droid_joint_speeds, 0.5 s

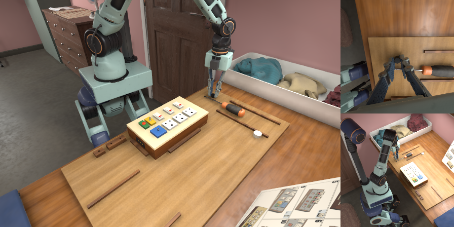R joints -28 33 30 111 -24 43 -40, 309 361 826, 0 0 -100, 92 38 0, 17. Torso joints 281. Base. Camera 802 -225 1278, -65 45 -61, 58 82 -1

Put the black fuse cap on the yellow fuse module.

[0.15, -0.22, 0.13, -0.02, 0.16, 0.22, -0.19, 1.00, 0.000, 0.000, 0.000, 0.000]
